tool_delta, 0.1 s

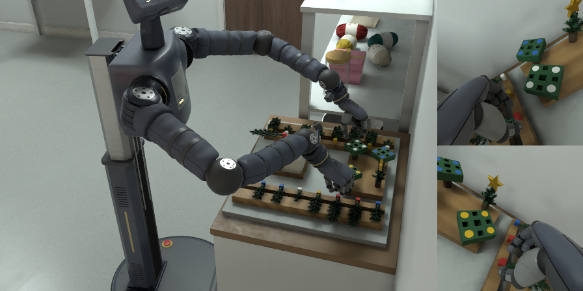R 316 1022 1232, 5 99 13, 94 0 -34, 16, tips 15 25 124, 15 69 126, 7 43 74, -10 40 66, -21 39 60. L 422 1022 1524, -5 99 -13, -94 0 34, 15, tips 15 -26 124, 15 -68 125, 6 -44 75, -10 -40 66, -22 -39 59. Base. Camera 1100, -3 56 83, 100 5 0

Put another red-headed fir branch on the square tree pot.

R497500514500500500492t500505500i500493500m500500500r500500500l500500500 L500500500500500500501t500501500i500500500m500500500r500500499l500500500 B500500500
